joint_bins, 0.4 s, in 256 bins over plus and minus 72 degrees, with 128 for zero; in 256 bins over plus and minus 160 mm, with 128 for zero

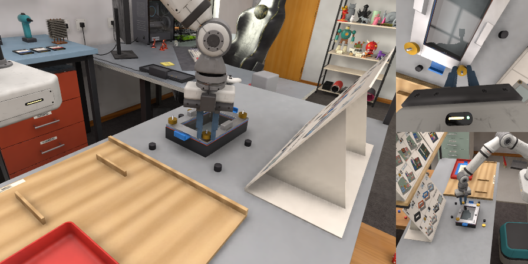R joints -26 49 85 0 45 -88, 616 270 58, 0 0 -100, 91 41 0, 22. Torso joints 569. Base. Camera 881 -238 369, -44 77 -47, 85 52 6

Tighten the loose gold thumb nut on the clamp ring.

128 128 128 128 128 215 30 128 128 128 128
